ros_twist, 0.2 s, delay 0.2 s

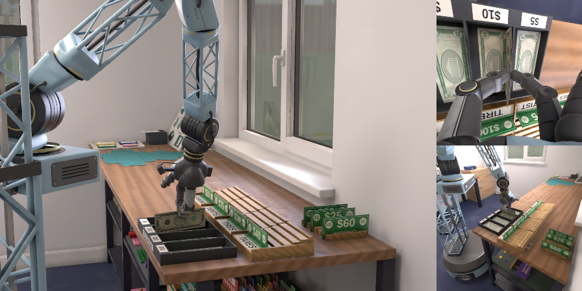R 499 -108 77, 9 33 -94, 56 76 33, 0, tips 0 -12 175, 30 125 157, 0 11 177, -30 125 157. Base. Camera -819 -1223 539, 79 59 -15, 60 -80 0

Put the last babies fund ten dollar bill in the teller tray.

twist: {linear: {x: -0.025, y: -0.039, z: -0.016}, angular: {x: 0.11, y: -0.10, z: -0.04}}
gripper: {position: 0.000}
thumb: {thumb_x: 0.000, thumb_y: 0.000, thumb_z: 0.000}
index: {index_x: 0.000, index_y: 0.000, index_z: 0.000}
middle: {middle_x: 0.000, middle_y: 0.000, middle_z: 0.000}
ring: {ring_x: 0.000, ring_y: 0.000, ring_z: 0.000}
cmd_vel: {linear: {x: 0.000, y: 0.000}, angular: {z: 0.00}}
